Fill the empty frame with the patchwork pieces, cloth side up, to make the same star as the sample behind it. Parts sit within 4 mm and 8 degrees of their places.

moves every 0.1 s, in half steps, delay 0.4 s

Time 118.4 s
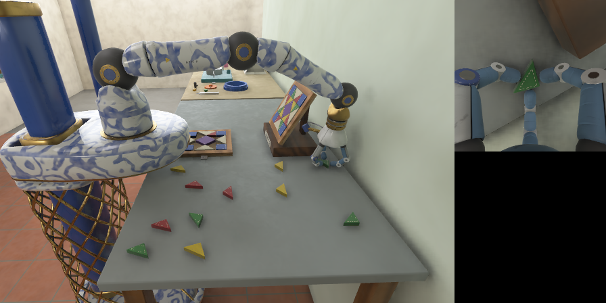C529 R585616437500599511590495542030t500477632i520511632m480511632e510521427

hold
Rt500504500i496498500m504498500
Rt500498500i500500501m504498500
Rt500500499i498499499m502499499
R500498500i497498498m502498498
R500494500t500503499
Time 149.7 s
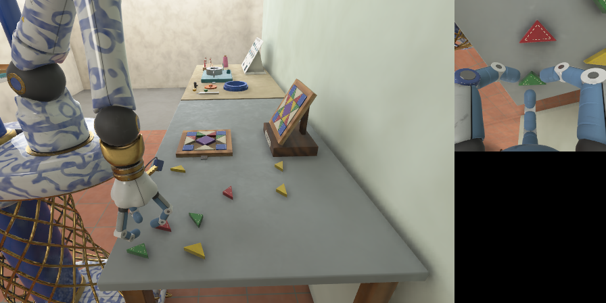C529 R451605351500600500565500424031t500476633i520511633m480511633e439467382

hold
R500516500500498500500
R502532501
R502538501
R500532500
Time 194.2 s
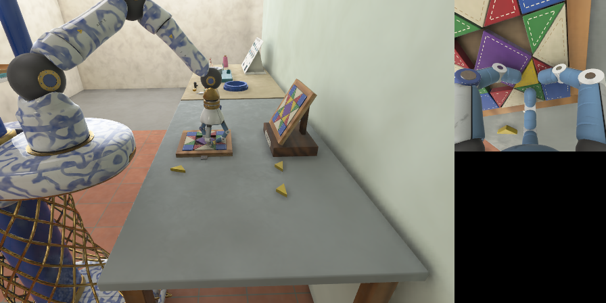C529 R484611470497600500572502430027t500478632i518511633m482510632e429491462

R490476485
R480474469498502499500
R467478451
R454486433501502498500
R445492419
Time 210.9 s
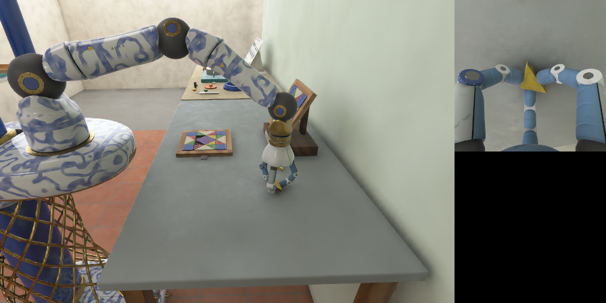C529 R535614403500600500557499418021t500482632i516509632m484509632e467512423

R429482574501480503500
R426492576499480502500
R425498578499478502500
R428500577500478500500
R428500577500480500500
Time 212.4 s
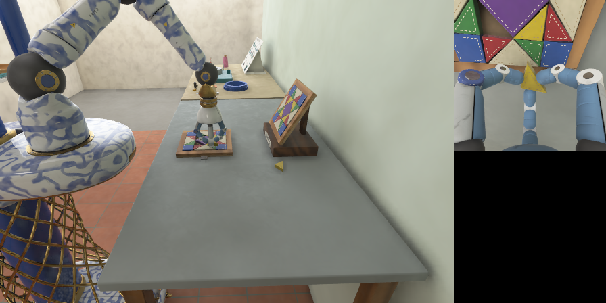C529 R482605458500600500592500461021t500482632i516509632m484509632e429480454

R491506509
hold
hold
hold
hold
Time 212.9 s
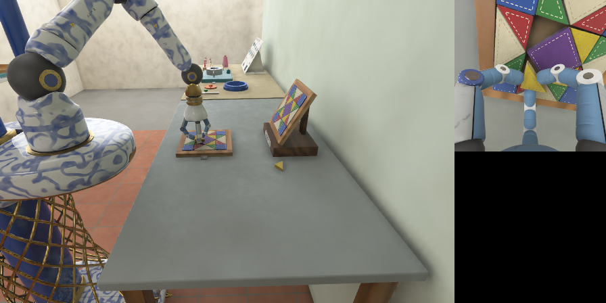C529 R469608470500600500597500476021t500482632i516509632m484509632e422480459

R503506499497500501500
R503512499494500503500
R501512498
R500510500
R500508500i498498499m503498498
R500504500
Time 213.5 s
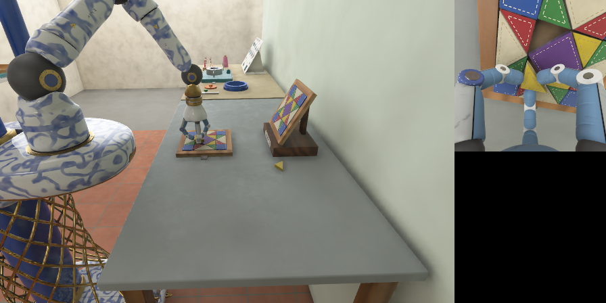C529 R469609471499600499597500477021t500482632i516509632m484509632e422481459

hold
hold
R500500500t500501500i499499499m501499499
Rt500501500i499500500m500500501
Rt500499500i501501500m499501500
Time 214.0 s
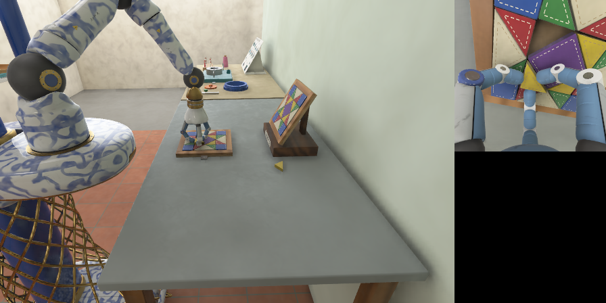C529 R469611471498600497597501476021t500482632i516508632m484509632e423483461

Rt500498500i502501500m498501500
Rt500497500i502501500
Rt500497500i503501500m497502500
Rt500497500i502502500
hold
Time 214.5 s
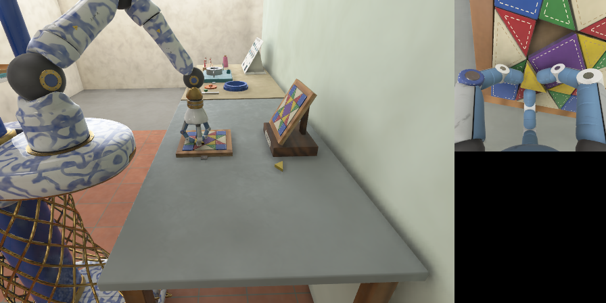C529 R469611471498600497597501476023t500481633i517509633m483509633e423483461

hold
Rm500501500
R500494500
R500486500
R507480495500494500500
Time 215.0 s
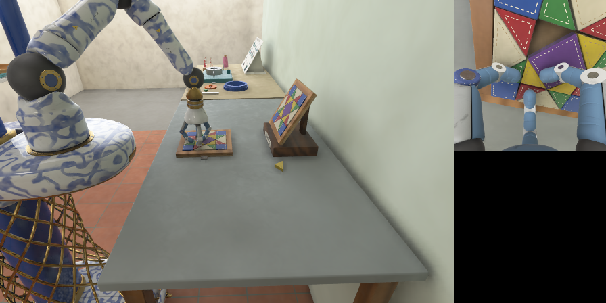C529 R469611471498600497597501476030t500477633i520511633m480511632e423483461

R521474486502486501500
R538476475502478501500
R555484464503472499500
R570492453503470499500
R580496447503470499500
R583498442503468499500
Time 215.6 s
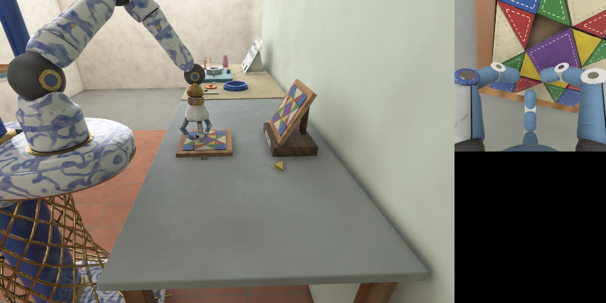C529 R471607469498600498598501482031t500476633i520511633m480512632e424481459

R581500437503468499500
R578500433503470499500e554522458
R577500432501470498500
R576498429501468498500
R572500427503468499500
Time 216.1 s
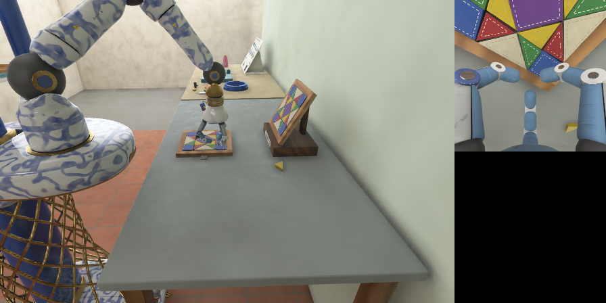C529 R491605457499600500599501510031t500476633i520511633m480512632e438482448

R573500430504470497500
R578500433502470496500
R583500449502470496500
R590500471504470497500
R586500496504468497500
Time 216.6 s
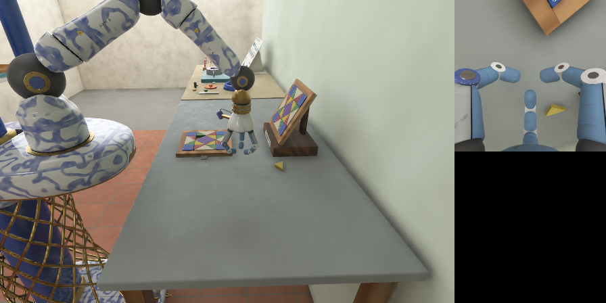C529 R512605438498600502592501539031t500476633i520511633m480512632e452488435

R571504520502468496500
R549506531502474496500
R529508527502482496500
R512508515502490496500
R503504506501496498500
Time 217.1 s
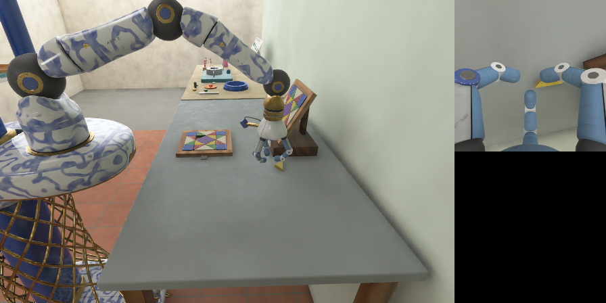C529 R536605427499600504576498565031t500476633i520511633m480512632e465504422

hold
hold
R503514499
R504528500498498499500
R504532500
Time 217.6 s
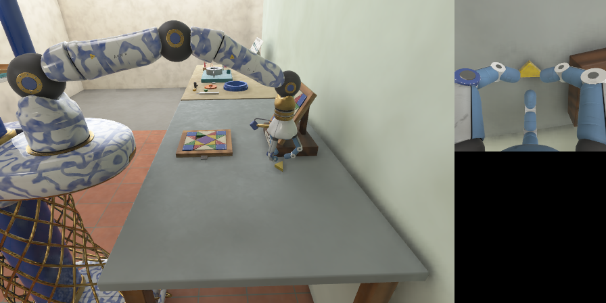C529 R543607433500600505565496576031t500476633i520511633m480512632e468514421

R501530498
R501524498
R500516500
R499508502
hold
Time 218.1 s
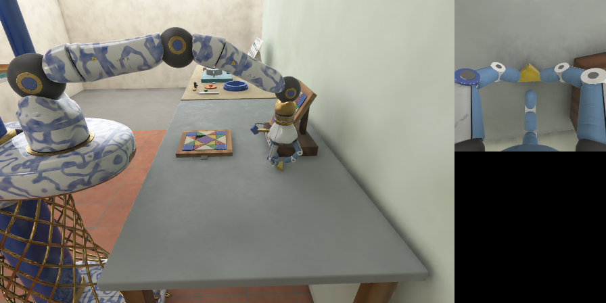C529 R544612433500600504565497576031t500476633i520511633m480512632e469519421

R500500500
hold
Rt500503500i497499500m502499500
Rt500505500i495498500m504497500
Rt500505500
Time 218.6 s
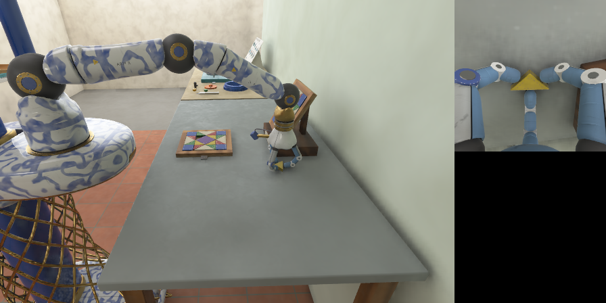C529 R544616433500600504565497576031t500476633i520511633m480512632e469522421

Rt500504500i496497500m504497500
Rt500501500i496497500m502499500
Rt500500499i498498498m503499498
R500498500t500501498i497498497m503498497
R500494500
R497486496500502500500i497499498m502499499
R489476487500506500500
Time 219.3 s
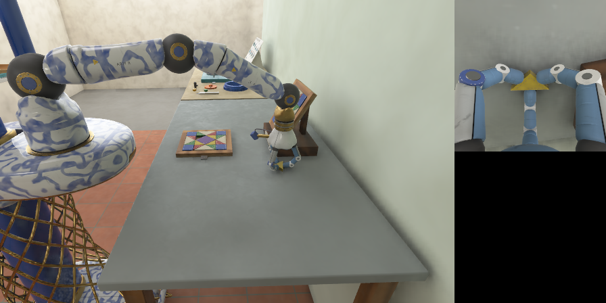C529 R544616433500600504565496576021t500481633i515509634m483509633e469522421

R475468478500508500500
R454462471500512500500
R434464472499514502500e467404512
R417474495499514502500e458410523
R410484525499516502500e454422532
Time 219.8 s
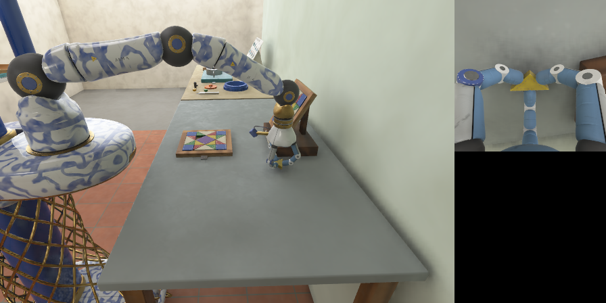C529 R542612431501600505567496574021t500481632i515509632m483509632e468517421

R413492549499516502500e453440541
R422496567499514502500
R431500579499514502500
R439500581499514502500
R441500582500514500500
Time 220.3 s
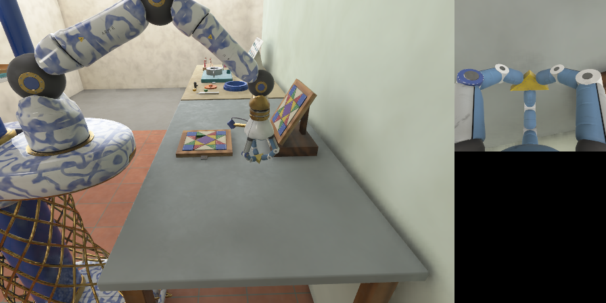C529 R522605430501600504576496565021t500481632i515509632m483509632e459493425

R438500583502516501500
R436498582502516501500
R436500579499514502500
R431500574499514502500
R429500574502514501500
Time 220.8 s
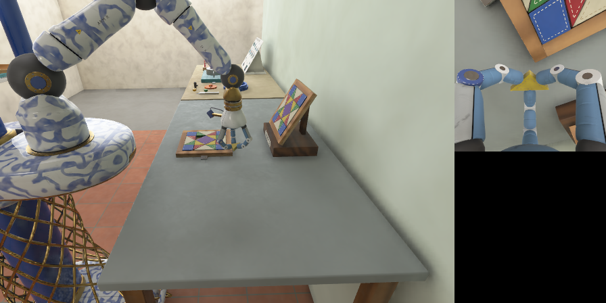C529 R503605452502600504585496553021t500481632i515509632m483509632e447484438

R426498572502514501500
R426500567502514501500e441494543
R435506558500514500500e447500540
R446512546500514500500
R464512530500512500500
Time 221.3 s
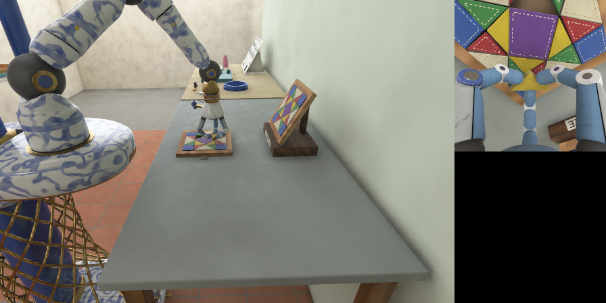C529 R484605473502600504591497541021t500481632i515509632m483509632e434481450

R480510517500508500500
R491506509
Rt500501500m503498498
hold
hold
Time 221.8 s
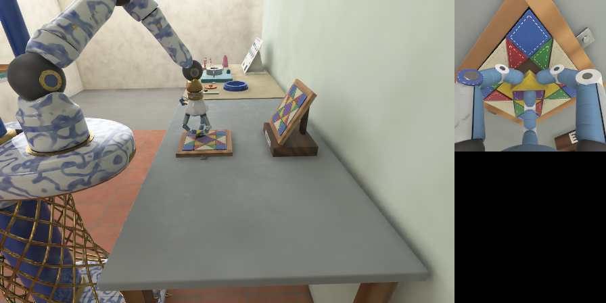C529 R470607485503600503596496529021t500481632i515509632m483509632e422481460

R500508500
R500516500499498502500
R500516500
R500510500
R500506500
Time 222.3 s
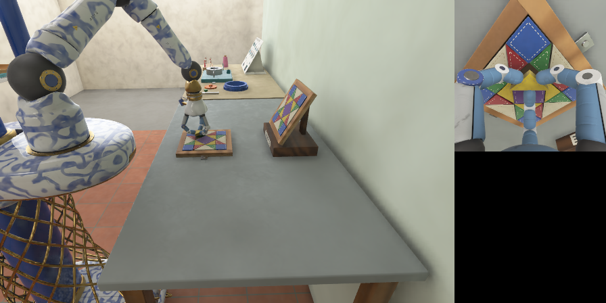C529 R469608486503600503596496528021t500481632i515509632m483508632e422482461

hold
hold
R500500500
hold
hold
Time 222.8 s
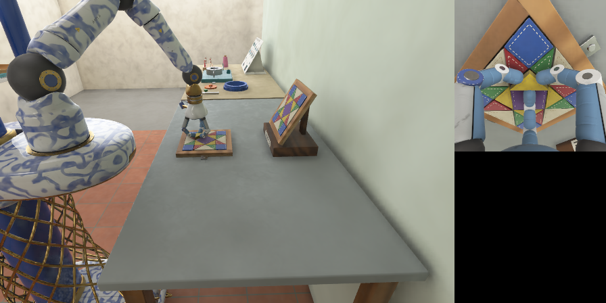C529 R469611486502600503596497529021t500481632i515509632m483508632e423484462

Rt500501499i499499499m502499499
Ri499500500m501500500
Rt500499500i501500500m499500500
Rt500498500i501501500m499501500
Rt500497501i502501500m498501500
Rt500497500i502502500m498501500
Ri503502500m498502500
Ri503502500
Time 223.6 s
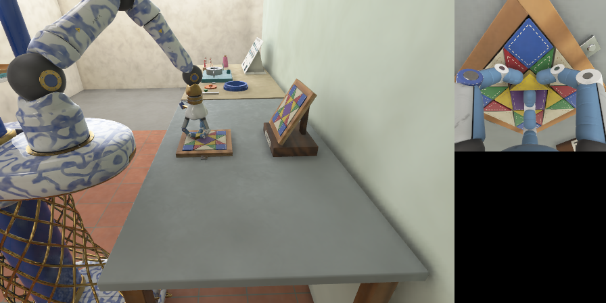C529 R469611486502600503596497529023t500480632i516509633m483509632e423484462

hold
Rm499501500
R499498497
R499490497
R500478500
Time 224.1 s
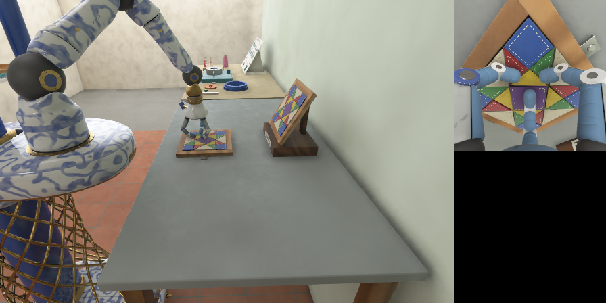C529 R469611486502600503596497529030t500477632i520511633m480511632e423484462

R500470500
R500466500
R500468500
R500478500
R500488500
hold
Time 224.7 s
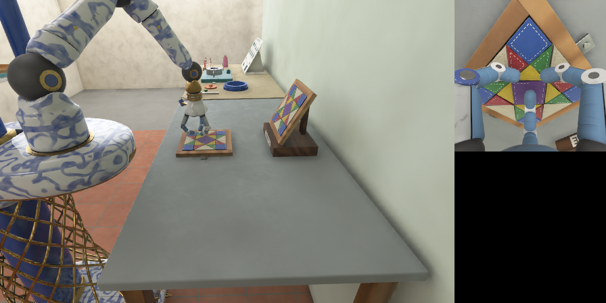C529 R469607486502600503596497529031t500476632i520512633m480512632e422482460

hold
hold
R497486496500492500500t500495500i505503500m495503500
R494470494498482499500t500490502i510506503m491506503
R488464493498474499500t500487507i514508510m487508510
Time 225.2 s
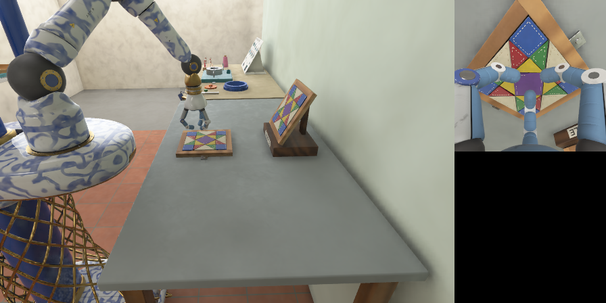C529 R469602486502600503596497529031t500476632i520512633m480512632e420479459

R484466492497468501500t500485513i515509513m485509513
R481462488497468501500t500484511i515508510m485508510
R478456486497468501500t500482507i515509505m485509505
R476452485497468501500t500482502i515509502m485509502
R476448485499466502500t500481500i516509500m484509500
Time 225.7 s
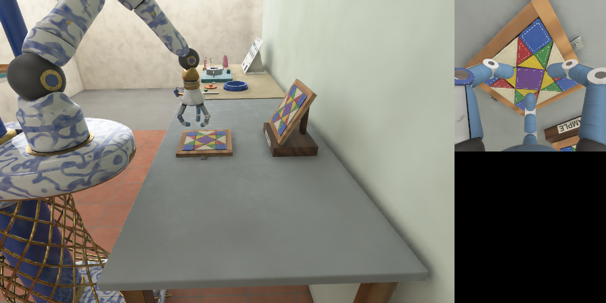C529 R467596485502600503590497544056t500465637i532518639m469518639e418475456

R476446485499466502500t500481499i516509499m484509499
R478446486497468501500t500481499i516509499m484509499
R481454488497468501500t500486500i513508500m487508500
R486464493497470501500m492505500e482482479
R489476494497476501500t500497500
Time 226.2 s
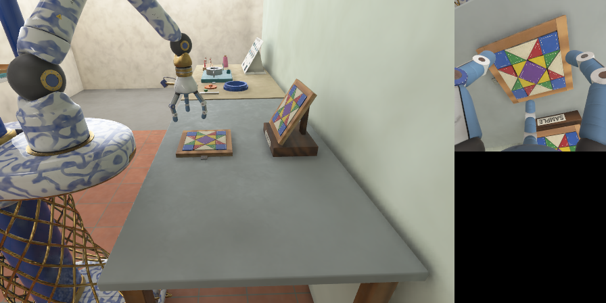C529 R461583481501600502572498570112t500436647i556532647m445532647e413465447

R493486496499484502500
R496494498499492502500t500499500
hold
R500500500
hold
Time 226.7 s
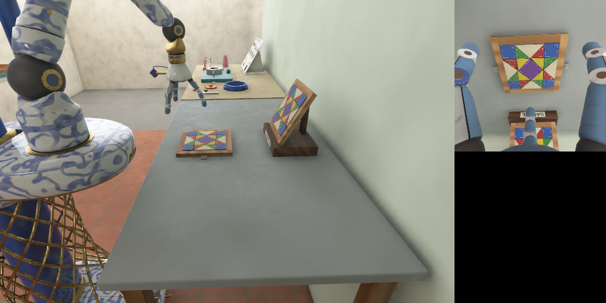C529 R457573478501600500550499586142t500419647i571541647m429541646e408458439

hold
hold
hold
hold
hold
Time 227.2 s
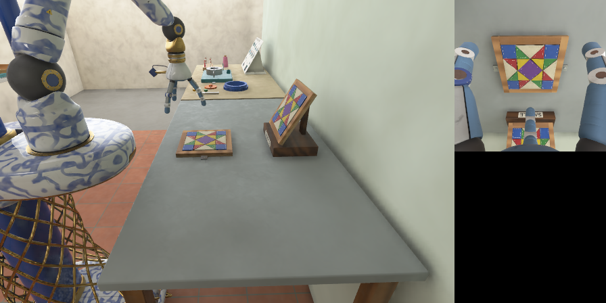C529 R456573478500600500548500587142t500418647i571541647m429541646e408458438

hold
hold
hold
hold
hold
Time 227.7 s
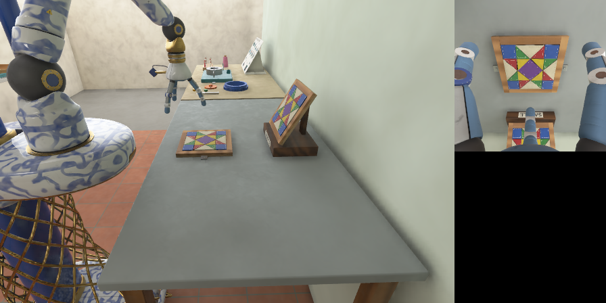C529 R456573478500600500549500587142t500418647i571541647m429541646e408458438

done
